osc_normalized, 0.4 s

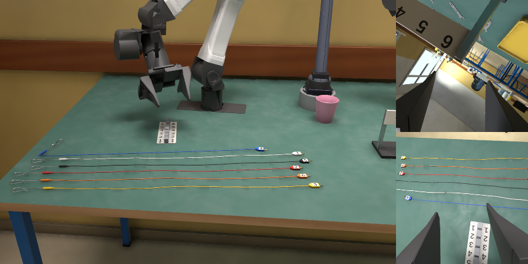R 295 -357 113, 62 40 -68, 49 -87 -6, 71. L 278 342 127, 86 -33 -39, 17 91 -39, 75. Camera 1077 -160 435, -88 -16 -45, -17 98 0

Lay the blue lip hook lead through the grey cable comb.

[0.053, -0.030, -0.090, -0.566, 0.249, 0.452, -0.06, 0.000, 0.000, 0.000, 0.000, 0.000, 0.000, -1.00]
